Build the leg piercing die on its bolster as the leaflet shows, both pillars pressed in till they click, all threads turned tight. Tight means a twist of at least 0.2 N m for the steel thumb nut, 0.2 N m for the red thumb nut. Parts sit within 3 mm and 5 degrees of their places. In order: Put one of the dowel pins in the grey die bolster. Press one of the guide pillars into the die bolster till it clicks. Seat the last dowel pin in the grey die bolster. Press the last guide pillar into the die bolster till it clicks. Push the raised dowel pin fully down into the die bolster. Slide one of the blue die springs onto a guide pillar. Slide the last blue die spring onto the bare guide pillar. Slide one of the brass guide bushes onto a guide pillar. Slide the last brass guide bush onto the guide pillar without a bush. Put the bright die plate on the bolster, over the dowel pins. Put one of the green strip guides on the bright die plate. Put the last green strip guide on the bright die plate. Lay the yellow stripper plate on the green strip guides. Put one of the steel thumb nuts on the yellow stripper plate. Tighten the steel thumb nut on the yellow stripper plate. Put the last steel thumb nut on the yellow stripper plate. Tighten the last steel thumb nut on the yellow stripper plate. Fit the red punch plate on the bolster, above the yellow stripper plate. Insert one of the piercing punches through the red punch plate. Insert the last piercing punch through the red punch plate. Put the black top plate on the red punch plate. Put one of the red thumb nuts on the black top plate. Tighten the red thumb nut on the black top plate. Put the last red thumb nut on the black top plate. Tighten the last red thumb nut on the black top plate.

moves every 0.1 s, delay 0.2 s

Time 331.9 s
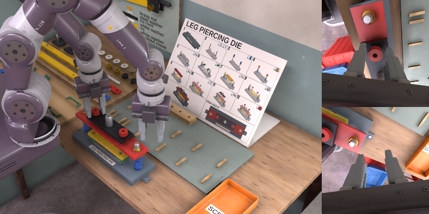C538 R492696465500600500598500483036e445588463 L447708506500600500589500546035e398602517

L499499500499447500500
L499499500500448500500
L499499500500448500500
L499500500500447500500
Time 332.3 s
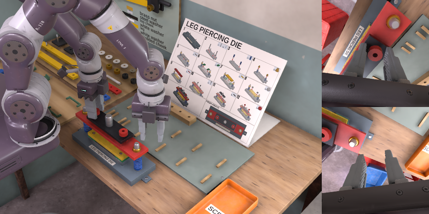C538 R492696465500600500598500483036e445588463 L448707506500600500528500596035e398602518

L499500501499447500500
L498499500499448500500
L498499500500448500500
L499499500500448500500
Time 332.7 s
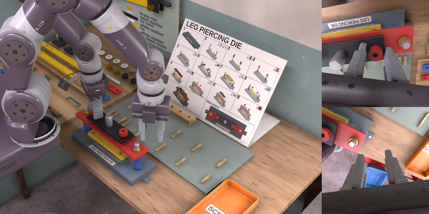C538 R492696465500600500598500483036e445588463 L448708506500600500450500587035e398602517

L499499500499448500500
L499499500499447500500
L499499501500447500500
L499499500500448500500
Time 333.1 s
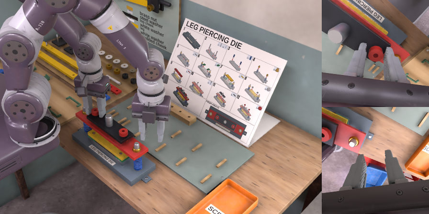C538 R492696465500600500598500483036e445588463 L447707506500600500403500524035e398602517

L499499500500448500500
L499500500500447500500
L499500500500448500500
L499499500500452500500
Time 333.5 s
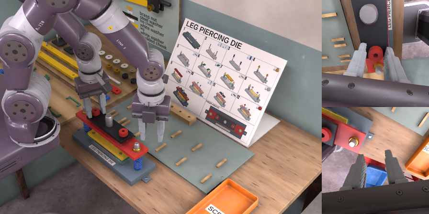C538 R492696465500600500598500483036e445588463 L447707506500600500415500447035e398602517

L499499500500470500500
L499499500500489499500
hold
hold
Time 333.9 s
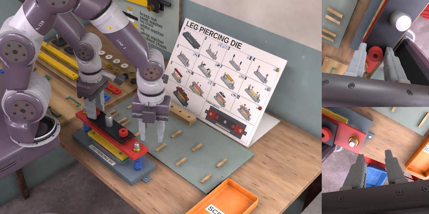C538 R492696465500600500598500483036e445588463 L448708506500600500458500409035e398602517

L498499501500512500466
L499499501500526500500
L499500500500538500500
L499500500500547500500
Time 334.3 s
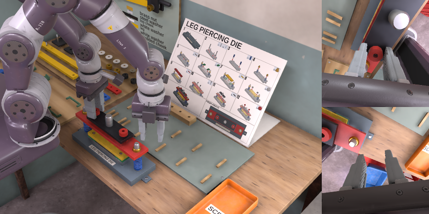C538 R492696465500600500598500483036e445588463 L447707506500600500447500415025e398602517

L499500500500552500500
L499500500500553500500
L499500500500553500500
L499500500500553499500
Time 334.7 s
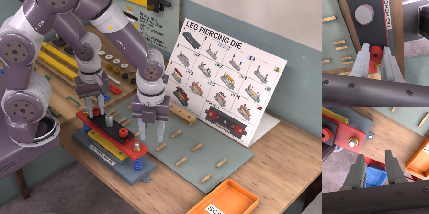C538 R492696465500600500598500483036e445588463 L447707506500600500404500472025e398602517

L499500500501553499500
L499500500501552500500
L499500500500552500500
L499500500500553500500
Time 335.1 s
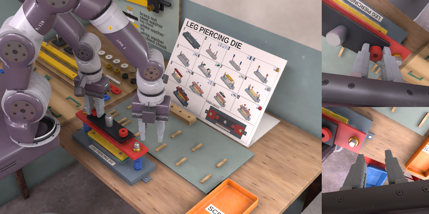C538 R492696465500600500598500483036e445588463 L447708506500600500414500550025e398602517

L499499500500553499500
L500499500500553499500
L500499500500553500500
L499500500500552500500
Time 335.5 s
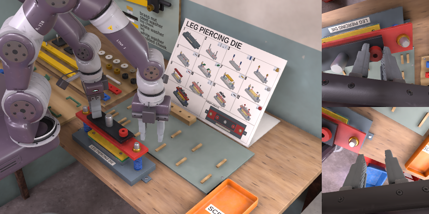C538 R492696465500600500598500483036e445588463 L447708506500600500476500597024e398602517

L499500500501552499500
L499500500501553499500
L499500500500553500500
L500500500500553500500
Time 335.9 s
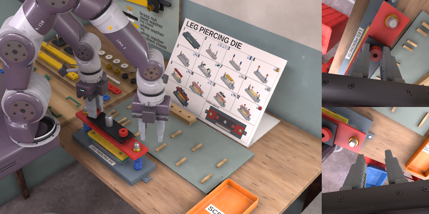C538 R492696465500600500598500483036e445588463 L447708506500600500554500584024e398602517

L499500500500553499500
L499500500500552499500
L499500500501552499500
L499499500500553499500
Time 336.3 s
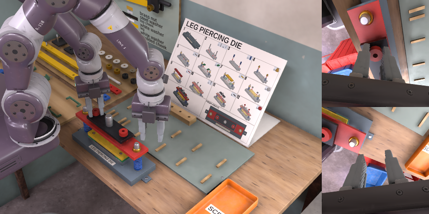C538 R492696465500600500598500483036e445588463 L447708506499600500598501519024e398602518

L499500500500553499500
L499500500500553499500
L499500500500553499500
L499500500500552499500
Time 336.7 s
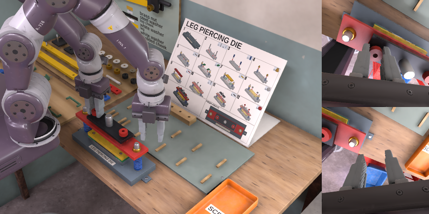C538 R492696465500600500598500483036e445588463 L447708506499600500582501442024e398602517

L499500500500552499500
L499500500499549499500
L499500500499531499500
hold
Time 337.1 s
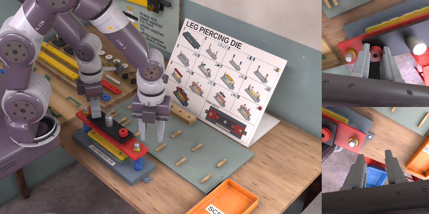C538 R492696465500600500598500483036e445588463 L447708506499600501515501401024e398602517

hold
hold
L499499500499488499511
L499499500499475499500
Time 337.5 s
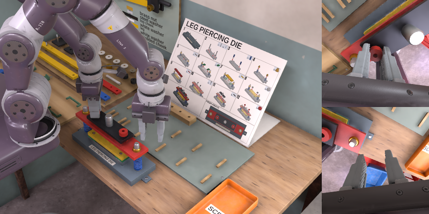C538 R492696465500600500598500483036e445588463 L447708506499600500498500400024e398602517

L499499500500462500500
L499500500500452500500
L499500500499449500500
L499499500499448500500
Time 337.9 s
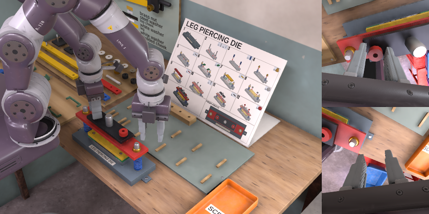C538 R492696465500600500598500483036e445588463 L447708506500600500541500409035e398602517

L499499500500447500500
L499499500500447500500
L499499500500448500500
L499499501500448500500
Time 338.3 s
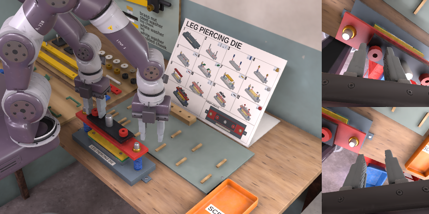C538 R492696465500600500598500483036e445588463 L447708506500600500594500467035e398602518

L499500500500447500500
L498500500499447500500
L498499500499447500500
L499499501499447501500
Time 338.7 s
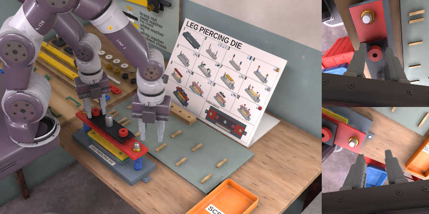C538 R492696465500600500598500483036e445588463 L448708506500600500589500545035e398602517

L499499500500448501500
L499499500500448500500
L499499500500447500500
L499500500499447500500
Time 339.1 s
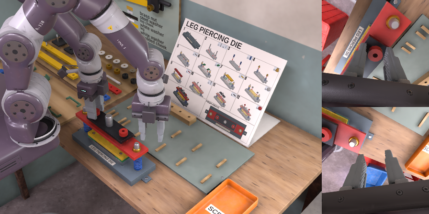C538 R492696465500600500598500483036e445588463 L447708506500600500529500596035e398602517

L499500500499448500500
L499499501500448500500
L499499500500447500500
L499499500500447500500
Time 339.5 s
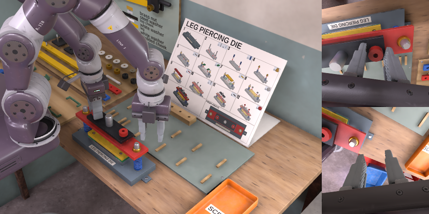C538 R492696465500600500598500483036e445588463 L447708506500600500451500587035e398602518

L498499500500447500500
L499499500499447500500
L499499500499448499500
L499499500500448500500
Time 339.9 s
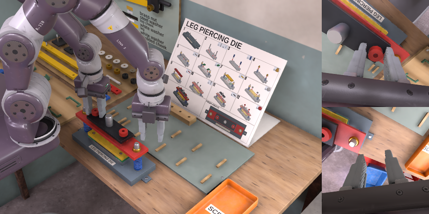C538 R492696465500600500598500483036e445588463 L447708506500600500403500524035e398602517

L498500500500448500500
L499500500500447500500
L499499500500447500500
L499499501500451500500
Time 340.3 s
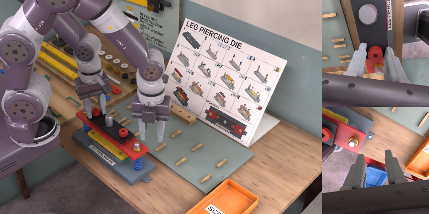C538 R492696465500600500598500483036e445588463 L447708506500600500415500447035e398602517

L499499501499470500500
L499499500500490500500
hold
hold
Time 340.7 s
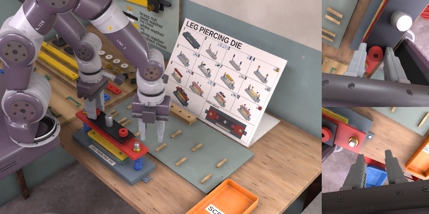C538 R492696465500600500598500483036e445588463 L448708506500600500458499409035e398602518

L499500500500512499466
L499500500500525499500
L498499501500538500500
L498499501500548500500
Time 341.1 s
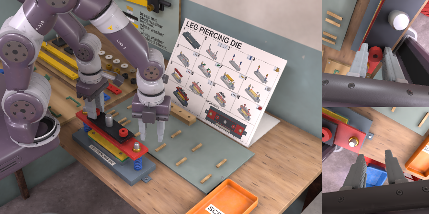C538 R492696465500600500598500483036e445588463 L448708506500600500447500415025e398602517

L499499501500551500500
L499499501500552500500
L499499501501553499500
L499499501501553499500
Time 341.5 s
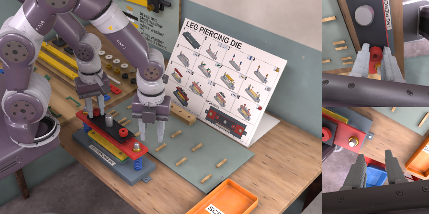C538 R492696465500600500598500483036e445588463 L447708506500600499404500471025e398602518

L499499501501553500500
Re501501500 L500499501500553500500e503497499
L500499501500552499500
L500499501500552499500
